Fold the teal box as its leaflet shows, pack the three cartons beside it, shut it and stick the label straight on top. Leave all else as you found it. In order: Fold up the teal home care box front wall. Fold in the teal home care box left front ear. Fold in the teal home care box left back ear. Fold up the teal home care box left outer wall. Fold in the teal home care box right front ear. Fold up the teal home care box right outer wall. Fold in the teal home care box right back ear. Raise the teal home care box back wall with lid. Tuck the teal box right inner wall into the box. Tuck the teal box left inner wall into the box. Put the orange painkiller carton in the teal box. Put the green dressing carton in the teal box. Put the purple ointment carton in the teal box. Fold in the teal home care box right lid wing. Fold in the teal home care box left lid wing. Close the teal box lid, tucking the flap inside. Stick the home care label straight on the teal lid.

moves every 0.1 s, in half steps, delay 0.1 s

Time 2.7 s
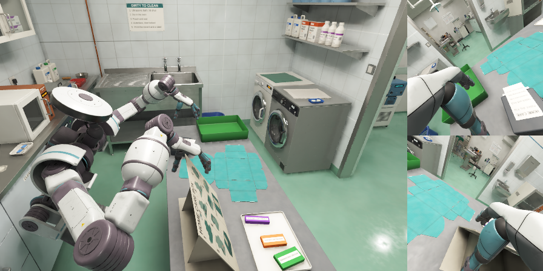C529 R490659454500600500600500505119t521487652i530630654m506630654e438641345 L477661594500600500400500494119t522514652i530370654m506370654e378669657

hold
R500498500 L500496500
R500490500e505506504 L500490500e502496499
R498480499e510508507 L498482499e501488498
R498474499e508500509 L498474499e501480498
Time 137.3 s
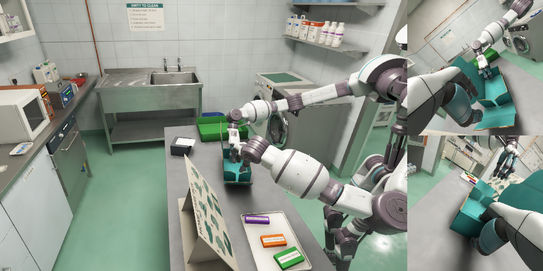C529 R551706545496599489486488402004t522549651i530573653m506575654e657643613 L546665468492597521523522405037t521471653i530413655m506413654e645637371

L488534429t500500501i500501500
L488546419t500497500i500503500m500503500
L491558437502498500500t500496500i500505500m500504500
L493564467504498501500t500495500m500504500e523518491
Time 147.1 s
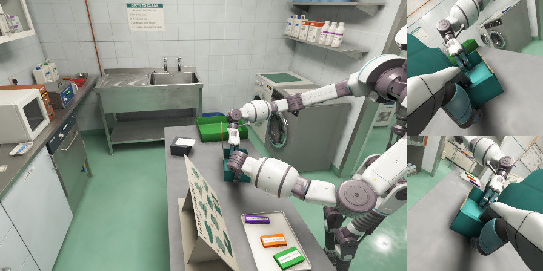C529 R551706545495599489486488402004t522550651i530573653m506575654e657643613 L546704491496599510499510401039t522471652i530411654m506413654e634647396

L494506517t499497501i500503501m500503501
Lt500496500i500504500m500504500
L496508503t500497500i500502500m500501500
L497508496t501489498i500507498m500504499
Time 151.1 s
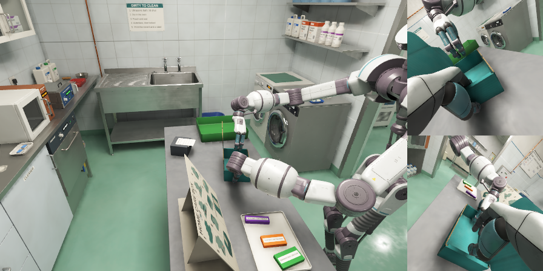C529 R557681533491599489489488401035t521532653i530588654m506586654e657637619 L545704491497599511499511401004t522452651i530429653m505427654e635648397

R521492450499496504500t500493500i500506500m500506501
R521494448499496504500t500498500i500502500m500502501
R517496447499496504500t500496500i500504500m500504500
R512502446499496504500t500498500i500502500m500502500e494506489
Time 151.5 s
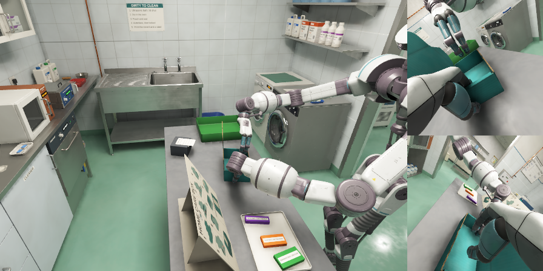C529 R561678523487598488492487401044t521527653i530592655m506591655e658638618 L545704491497599511499511401004t522452651i530429653m505427654e635648397

R508508444t500495500i500505500m500505500e490506485
R504512445t500498500i500502500m500501500
R499518450498500500500t500495500i500504500m500504500
R494520456t500498500i500502500m500502500
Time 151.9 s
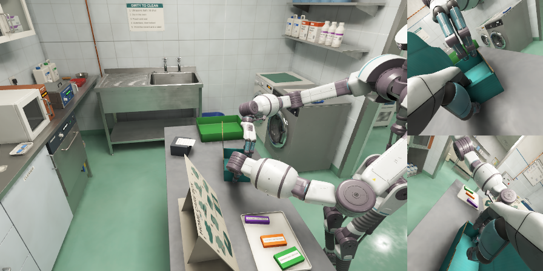C529 R563680510485598487494486401052t521523653i530596655m506594655e655641613 L545704491497599512499512401004t522452651i530429653m505427654e635648397

R495528464t500495500i500505500m500505500
R496534472t500493500i500507500m500507500
R496538484t500490500i500510500m500510500
R495538497t500489500i500510500m500511500
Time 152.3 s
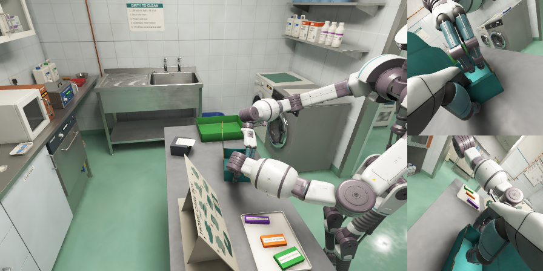C529 R563686504485598487494486401067t521516653i530604655m506602655e654644609 L545704491497599512499512401004t522452651i530429653m505427654e635648397

R498536502m500507500
R499534504i500502500m500503500
R499536504
R497544505i500496500
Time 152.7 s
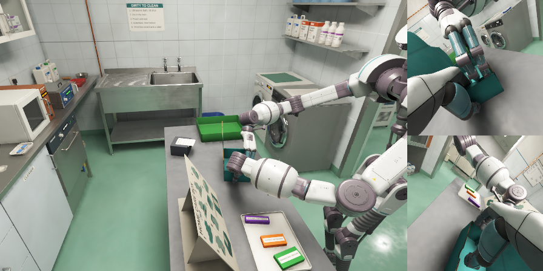C529 R563690505485598484494483402083t521508653i530613654m506609655e655646608 L545704491497599512500512401004t522452651i530429653m505426654e635648397

R496552503i501494501
R496556503i501491501 Lt502486495i499509497m501505498
R496552503i501488502 L499528496t501495498i500503499m500502499
Ri502484503 Lt500499500i500499500m500499500
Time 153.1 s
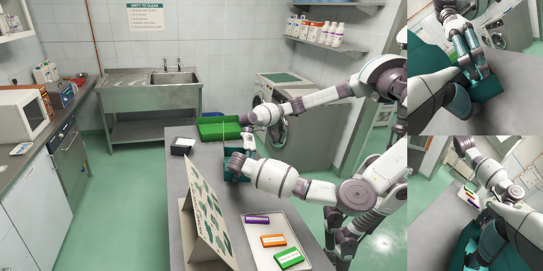C529 R563692505485597479495478403087t521508653i528621652m506609655e658649608 L545704491497599512500512401005t521453652i529429653m506427654e635648397

Ri502480503 Lt501500499
Ri503477503 Lt501499500
Ri503474503
Ri503471503
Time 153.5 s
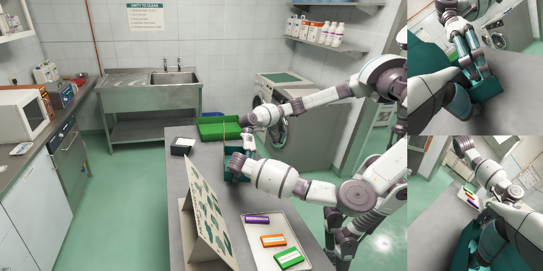C529 R563692505485596478494477403087t521508653i529622653m506609655e658649608 L545704491497599512500512401007t521454652i529428652m506426654e635648397

Ri503469503 Li501499501
Ri502468502 Lt501498499
Ri502467501 Li501500501
Ri502467500
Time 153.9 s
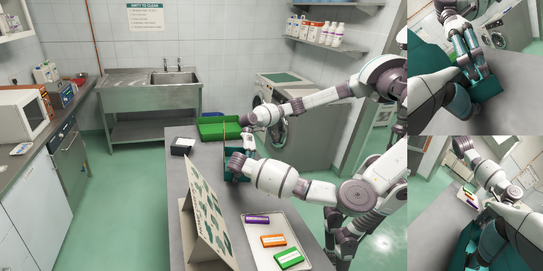C529 R563691505485596477494476403085t521508653i529617654m506609655e658649608 L545704490497599512500512401007t521454652i530427653m506425654e635648397

Ri502467500
R496548503t500498500i502470500m500502500 Lt500502501i500496501
R496534501 Lt501500501i500498501
R494516499t500497500i502473500m500503500e475474497
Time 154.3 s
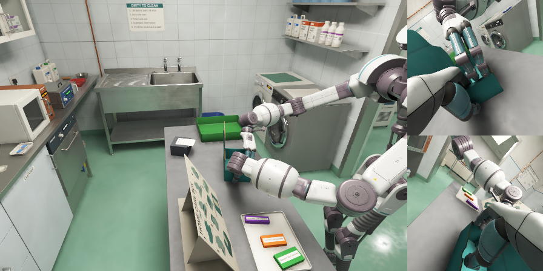C529 R563690505485596478494477403082t521507653i530610655m506608654e658649609 L545704490496599511500511401007t521453651i530426653m505424654e635648397

R494498499t501497500i502476500m500505500e474466502 Li500499500
R494480503t501498500m500504500 L498524498
R497466508t500496500i501487500m500504500 L498510498t500501500i500501500m500501500
R496456513t500503500i500491498m500496500 L498492502t499501500i500502500m500499500
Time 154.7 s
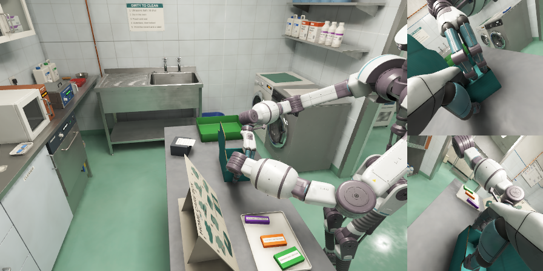C529 R562686505485598485494484402077t521504653i532589655m506613654e654644610 L545704490497599511500511401007t522452652i530424653m506425654e634648396

R492464531t500501500i499518500m500499500 L500472502t499501500i500501500m500498500
R492474554t500505500i498518499m500495500 L502456500i500501500m500499500e494476489
R489482578t500499500i498520500m500501500 L504456499m500499500
R488482599t500502500i499508499m500498500 L504456501t500501499i500500499m500499500
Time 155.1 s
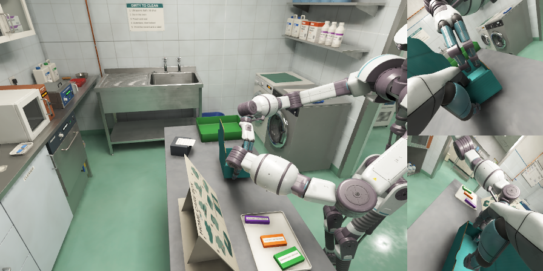C529 R560677516485598487494486401082t521506653i530607655m506610655e655639615 L544694490496599510500510401009t521453652i530424654m505423654e633643394

R489486609t500497500i500507500m500502500 L504460501t500505500i500496499m500495500
R496496614t500498500i500503500e533480548 L503460495500498498500i500498499m500499500
R502504615t500495500i500506500m500505500e535480547 L512456482497490496500t500507500i500495500m500497500
R504504615t500498500i500502500m500502500e537484543 L521454463493482495500t500506501i500496501m500498500
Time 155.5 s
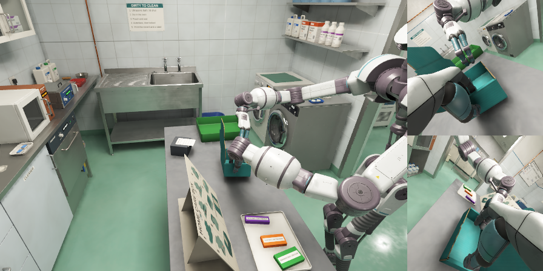C529 R558673541485598486494485401089t521504653i530613655m506612655e662634626 L545683489496599509503509400017t521459652i530422653m505421654e633639390

R504504615t500496500i500504500m500505500e534486538 L533454435489474494500t500509501i500492501m500494500
R500506613501500496500t500498500i500502500m500502500e524484529 L544460411489468492500t500506501i500495501m500497500
R481508610501498492500t500495500i500505500m500505500e499482510 L546474396491472493500t500507501i500494501m500495500
R460510603500498488500t500498500i500502500m500502500 L543490391495480495500t500504501i500497501m500498501
